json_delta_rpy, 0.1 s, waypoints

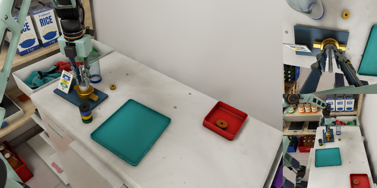R 453 320 101, 0 -1 -100, 47 -88 1, 23. Base. Camera 97 -269 605, 58 48 -66, 65 -76 3

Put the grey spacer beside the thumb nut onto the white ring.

{"arm": {"position": {"x": -0.1, "y": 0.0, "z": -0.9}, "rotation": {"roll": 0.2, "pitch": -0.1, "yaw": -0.6}, "grip": 0.27}, "base": {"forward": -0.3, "left": 0.4, "turn_left": 0.0}}
